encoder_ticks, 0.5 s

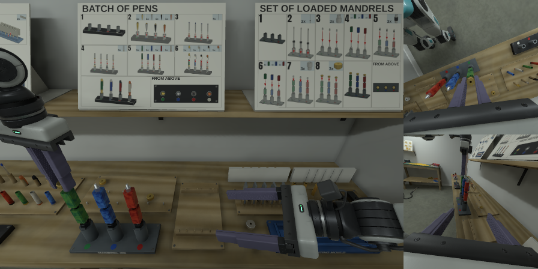R joints 114 52 -143 121 -131 -19 30, 422 -35 1000, 23 91 -34, 97 -25 0, 100. L joints 118 65 -105 101 104 -98 -154, 435 353 1054, 0 0 -100, 17 98 0, 23. Torso joints 375. Base. Head 4 31. Camera 160 7 1367, 85 6 -52, 7 -100 0
3347,2641,418,3429,562,1826,2393,100,3392,2782,854,3202,3230,932,299,23,375,0,0,2048,2095,2401

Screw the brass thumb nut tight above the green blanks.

3348,2641,417,3430,562,1826,2394,100,3384,2782,865,3201,3227,927,106,12,374,0,0,2048,2095,2401
